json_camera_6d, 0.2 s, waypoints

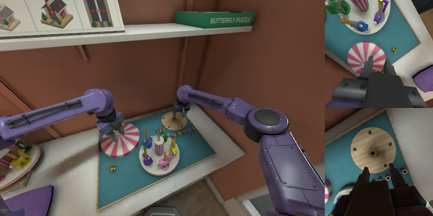R 116 47 740, -2 61 79, 99 -8 9, 58. L -210 131 513, 5 76 64, -51 57 -64, 35. Base. Camera 1432, 0 -74 -67
{"right": {"position": [0.116, 0.047, 0.740], "rotation": [-0.124, -0.786, 0.606, 0.992, -0.084, 0.094], "gripper": 0.058}, "left": {"position": [-0.210, 0.131, 0.513], "rotation": [0.857, 0.296, -0.421, -0.512, 0.575, -0.638], "gripper": 0.035}, "base": [0.000, 0.000, 0.000]}

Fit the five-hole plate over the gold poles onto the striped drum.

{"right": {"position": [0.096, 0.054, 0.793], "rotation": [-0.090, -0.809, 0.581, 0.996, -0.064, 0.066], "gripper": 0.058}, "left": {"position": [-0.255, 0.120, 0.548], "rotation": [0.996, 0.049, -0.080, -0.092, 0.669, -0.738], "gripper": 0.035}, "base": [0.000, 0.000, 0.000]}
